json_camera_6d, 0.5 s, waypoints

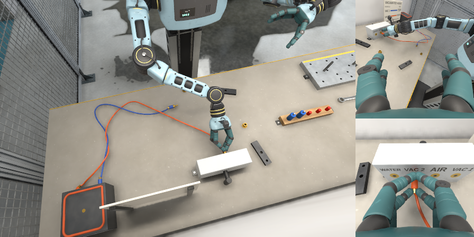R 192 117 787, 21 96 18, -97 23 -8, 0, tips 19 -2 131, 19 7 132, -19 8 131, -19 -10 131. L 427 -359 773, -81 57 13, -57 -82 6, 112, tips 19 66 131, 19 -66 131, -19 -66 131, -19 66 131. Base. Camera 828, -3 -45 -89
{"right": {"position": [0.192, 0.117, 0.787], "rotation": [0.113, 0.156, -0.981, -0.971, 0.226, -0.076], "gripper": 0.000, "thumb": [0.019, -0.002, 0.131], "index": [0.019, 0.007, 0.132], "middle": [-0.019, 0.008, 0.131], "ring": [-0.019, -0.010, 0.131]}, "left": {"position": [0.427, -0.359, 0.773], "rotation": [-0.139, 0.028, -0.990, -0.571, -0.819, 0.057], "gripper": 0.112, "thumb": [0.019, 0.066, 0.131], "index": [0.019, -0.066, 0.131], "middle": [-0.019, -0.066, 0.131], "ring": [-0.019, 0.066, 0.131]}, "base": [0.000, 0.000, 0.000]}

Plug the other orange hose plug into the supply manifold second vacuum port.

{"right": {"position": [0.193, 0.130, 0.779], "rotation": [0.102, 0.128, -0.986, -0.971, 0.227, -0.071], "gripper": 0.000, "thumb": [0.019, 0.022, 0.115], "index": [0.019, -0.029, 0.106], "middle": [-0.019, -0.025, 0.107], "ring": [-0.019, 0.023, 0.108]}, "left": {"position": [0.427, -0.360, 0.773], "rotation": [-0.141, 0.029, -0.990, -0.571, -0.819, 0.057], "gripper": 0.112, "thumb": [0.019, 0.066, 0.131], "index": [0.019, -0.066, 0.131], "middle": [-0.019, -0.066, 0.131], "ring": [-0.019, 0.066, 0.131]}, "base": [0.000, 0.000, 0.000]}
